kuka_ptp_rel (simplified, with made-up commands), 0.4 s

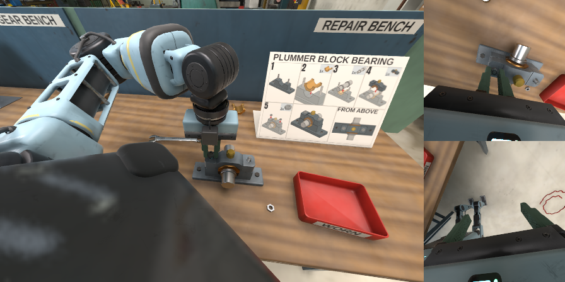R joints 44 115 18 124 129 -101 39, 309 -381 255, 0 0 -100, 0 -100 0, 110. L joints 135 60 -88 137 106 -95 122, 346 231 108, -1 0 -100, 68 -73 0, 16. Torso joints 363. Base. Head 46 47. Camera 184 58 404, 47 50 -73, 72 -69 0

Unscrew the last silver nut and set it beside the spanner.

R: PTP_REL {A1 0.04, A2 -0.03, A3 -0.04, A4 0.06, A5 -0.02, A6 0.00, A7 0.04}
L: PTP_REL {A1 0.55, A2 0.12, A3 0.02, A4 -0.21, A5 0.67, A6 -0.12, A7 17.73}
L: GRIP(10.5)
